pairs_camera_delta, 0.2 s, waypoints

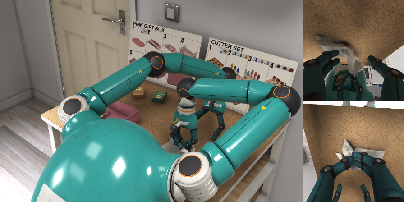R 117 159 1243, 0 85 53, -82 -30 48, 0, tips 0 -6 143, 12 6 145, -12 7 145. L 206 123 1342, -36 93 6, 78 34 -52, 69, tips 0 44 145, 12 -43 147, -12 -42 147. Base. Camera 897, 0 -85 -53

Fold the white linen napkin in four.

R: position x=-4 y=+10 z=-7 rotation rx=-0.1 ry=+0.0 rz=+0.0 thumb thumb_x=+0 thumb_y=+10 thumb_z=-5 index index_x=+0 index_y=-10 index_z=-4 middle middle_x=+0 middle_y=-9 middle_z=-4 | L: position x=-1 y=+7 z=-3 rotation rx=+0.3 ry=+0.3 rz=-0.5 grip=-3 thumb thumb_x=+0 thumb_y=-3 thumb_z=+0 index index_x=+0 index_y=+2 index_z=+0 middle middle_x=+0 middle_y=+1 middle_z=+0
